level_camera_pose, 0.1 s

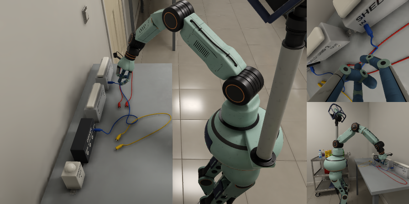R -226 897 1174, -45 87 -21, 80 50 34, 22, tips 0 28 102, 12 7 146, -12 7 147. Base. Camera 982, -3 67 74, 100 4 0
R444724544455587479580550534022t500500500i500500500m500500500 B500500500

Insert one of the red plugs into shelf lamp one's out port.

R443725539465588468567547558022
